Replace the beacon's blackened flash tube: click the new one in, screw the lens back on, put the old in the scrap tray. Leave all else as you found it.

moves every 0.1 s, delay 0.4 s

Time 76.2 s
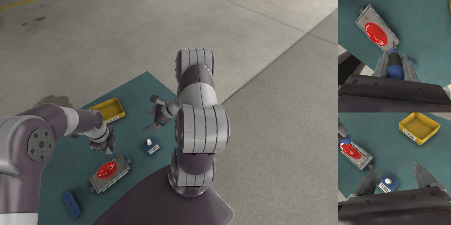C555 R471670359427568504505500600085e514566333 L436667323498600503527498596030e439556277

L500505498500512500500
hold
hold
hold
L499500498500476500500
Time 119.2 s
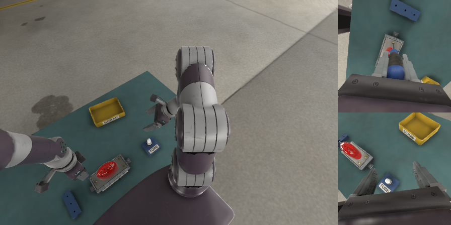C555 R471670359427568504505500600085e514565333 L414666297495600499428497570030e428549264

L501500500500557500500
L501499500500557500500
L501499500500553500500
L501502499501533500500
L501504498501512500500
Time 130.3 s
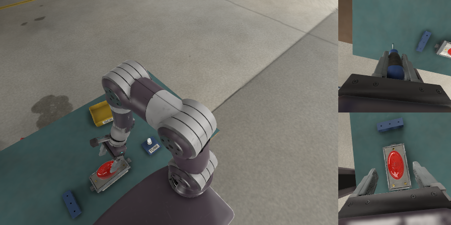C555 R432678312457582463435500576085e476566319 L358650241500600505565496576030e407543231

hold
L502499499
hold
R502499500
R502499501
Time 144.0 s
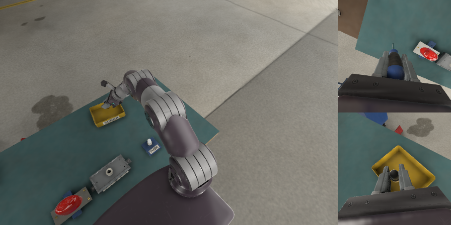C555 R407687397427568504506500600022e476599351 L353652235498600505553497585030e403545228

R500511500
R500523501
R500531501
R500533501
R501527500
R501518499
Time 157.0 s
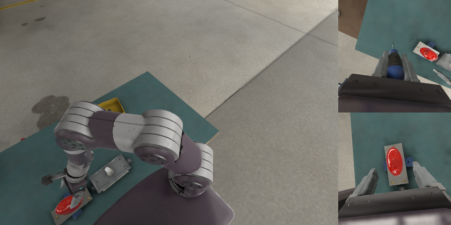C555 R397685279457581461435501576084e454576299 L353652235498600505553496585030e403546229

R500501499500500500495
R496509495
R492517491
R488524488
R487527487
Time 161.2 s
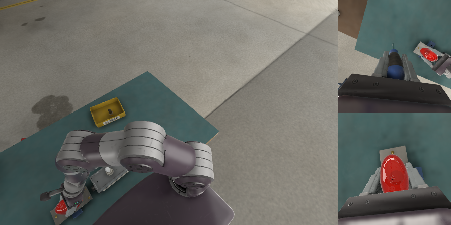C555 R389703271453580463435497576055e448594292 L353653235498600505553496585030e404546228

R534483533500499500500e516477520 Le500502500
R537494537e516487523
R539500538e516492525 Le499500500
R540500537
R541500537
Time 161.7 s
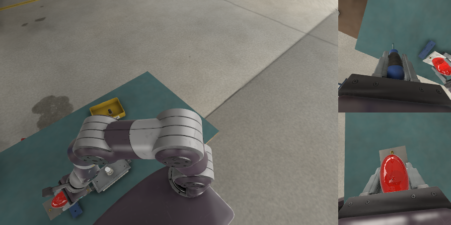C554 R396680278438573471438477575055e464577293 L353653236498600506553496585030e403546229

R539503536500500498500
R527518527497500493500
R514533516495500488500
R505534508494500487500
R500525503495500488500
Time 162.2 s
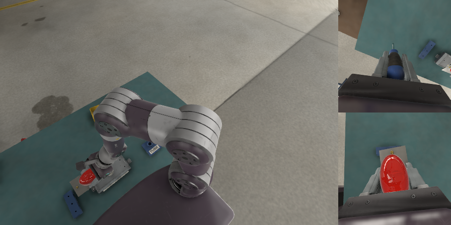C555 R417680297438572470437477574055e474572306 L353653235498600505553496585030e403547228

R500519501496500491500
R502514500498500494500
R502507500
R502501500
R502499500500500500500
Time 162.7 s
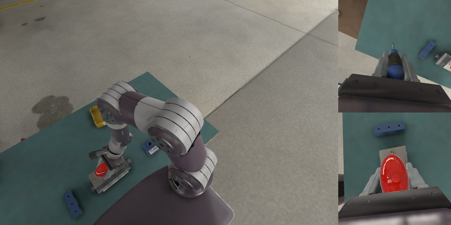C555 R424694305453580463434496575055e468581317 L353653235498600505553496585030e403547228

hold
hold
R501500500
R501501500
R502501500
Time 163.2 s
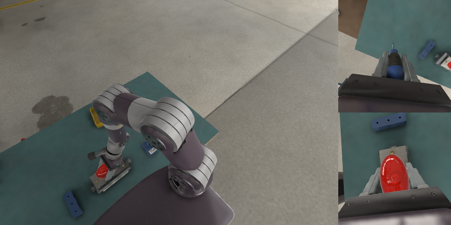C555 R424698306457582461434501575055e465584319 L353653235498600505553496585030e403547228

R502500500
R501500500
hold
R501500500
hold
hold
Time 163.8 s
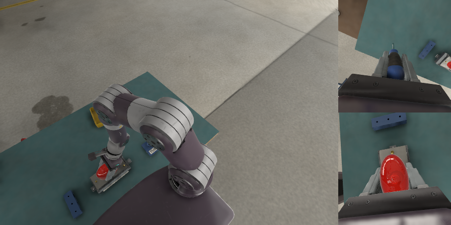C555 R424699306457582461434502575055e464585319 L353653235498600505553496585030e403547228

R502499500
R502498500
R502497500
hold
hold
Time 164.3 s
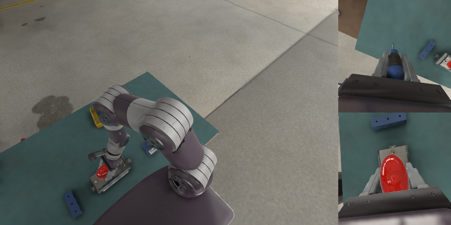C555 R424699306457582461434501575055e464585319 L353653235498600505553496585030e403547228

hold
R502500500
hold
hold
hold
R501498499
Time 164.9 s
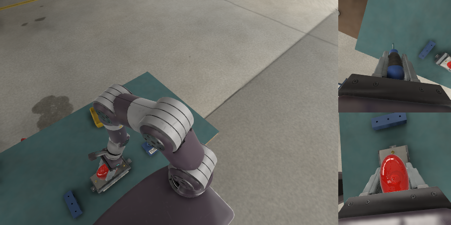C555 R424699306457582461434501575055e464585319 L353653235498600505553496585030e403547228

hold
R502498500
R502499500
R502501500
hold
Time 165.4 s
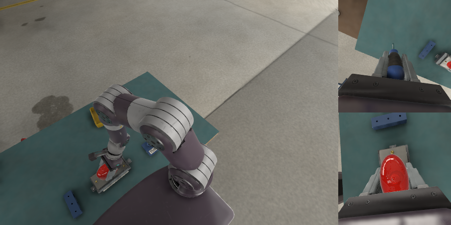C555 R424699305457582461434501575055e464585319 L353653235498600505553496585030e403547228

R501500500
R501502500
R501504500
R501503500
hold
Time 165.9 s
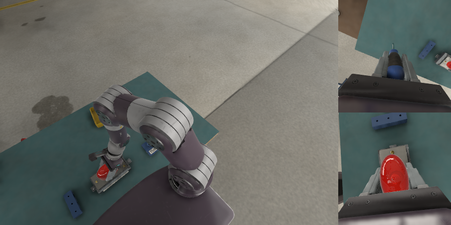C555 R424700305457582461434502575055e464585319 L353653235498600505553496585030e403547228

R501501499
hold
hold
R501501499500500500525
hold
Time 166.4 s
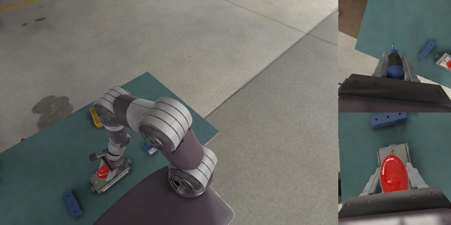C555 R424701306457582461434501575055e464587319 L353653235498600505553496585030e402547228

hold
hold
R502491500
R502478500
R507468504
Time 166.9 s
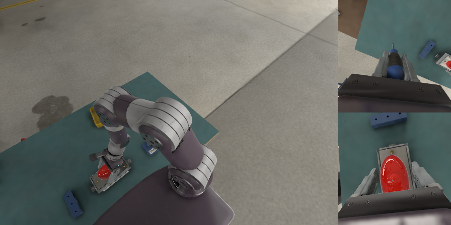C555 R424701306457582461434502575080e464587319 L353653235498600505553496585030e403547228

R515462511
R518465515
R516475513499500500500
R511486509
R506494504
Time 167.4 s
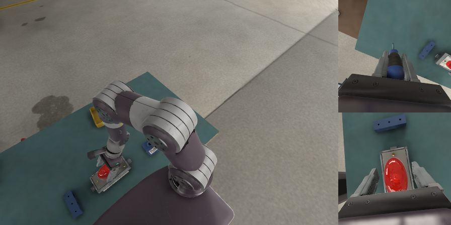C555 R425693306457582461434501575080e467579319 L353653235498600505553496585030e403547228

hold
hold
hold
R512497512501505501470 L513498512500503500500
R523494526501511502500 L524498525500506500500
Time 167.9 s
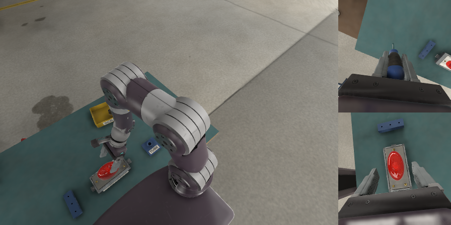C555 R431682312457581461435502576080e474569321 L353653235498600505553496585030e403547228

R532493535500516502500 L533498534499510500500
R536492540500518503500 L538498538500514500500
R537491542500519504500 L540499540501515500500
R536491542500520504500 L539499540501515499500
R536491542499520504500 L539499540500515499500
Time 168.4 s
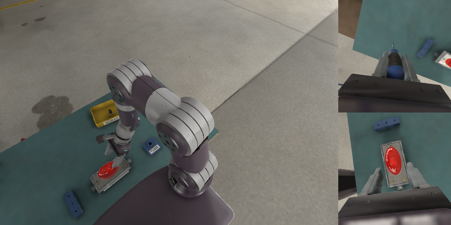C555 R436681317453581465441500580050e479568324 L358653241498600505556497582030e407545231

R537491541499519505500 L539499540501515499500
R537491541499519506500 L539499540501516499500
R535491540498518506500 L540499540501516499500
R528493533498515506500 L539499540501515499500
R520495523499512505500 L539499539501515499500
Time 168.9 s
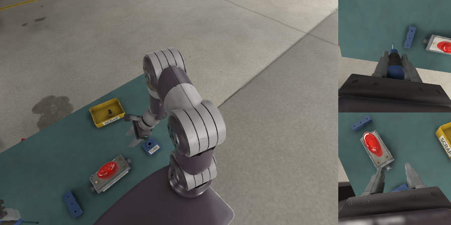C555 R454676340438576484473498596050e498565331 L378653261499600504577498564030e417542239

R511496512500507502500 L538500539501515499500
R503498503500503500500 L537502538501515499500
R500499499 L534511533502516499500
L528521526502515499500
L516526514501512499500
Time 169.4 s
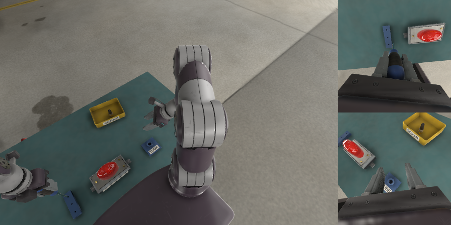C555 R470672358427568502503500600050e514566336 L399653283500600504592498539030e425541247

L506524504501508499500
L501514499501504499500
hold
L500500498
hold
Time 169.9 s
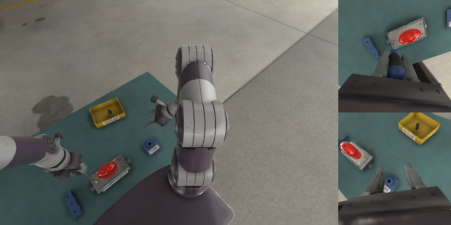C555 R471672359427568504506500600050e514566336 L415661298502600504599498513030e428546260

L500499499
hold
R499499499
R498499498
hold
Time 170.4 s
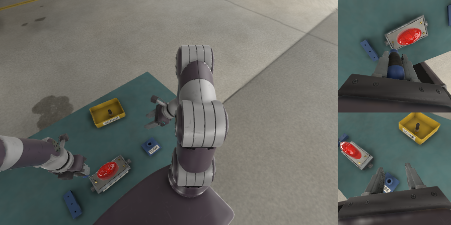C555 R471672359427568504506500600050e514566336 L415665298503600504600497509030e427549262

hold
hold
L500504498
L500508498
L500508499
L500506499
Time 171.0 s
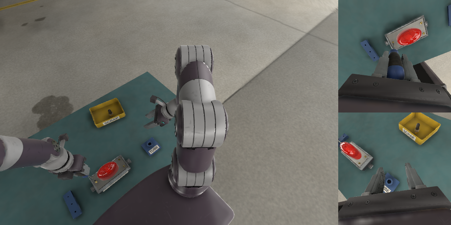C555 R471672359427568504506500600050e514566336 L415665298503600504600497509030e427549262

L500504498
L500503499501504500500
L501503498501524500500
L502503498501545500500
L502503498500555500500
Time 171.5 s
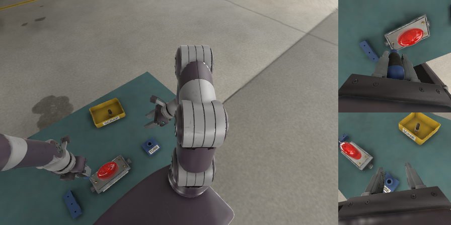C555 R471672359427568504506500600050e514566336 L415669298503600504600497509030e426551264

L501503498500558500500
L501503497500558500500
L501503497500557500500
L501503497500557500500
L500503496500558499500
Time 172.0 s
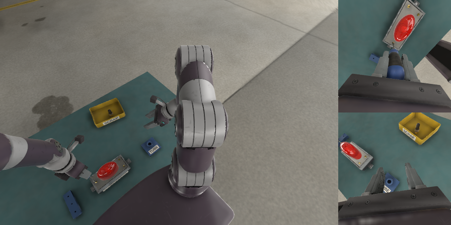C555 R471672359427568504506500600050e514566336 L415669298504600502583497445030e426551265

L499503496499558499500
L499503497499558500500
L499503497499558500500
L499503497499558500500
L498503497499558500500
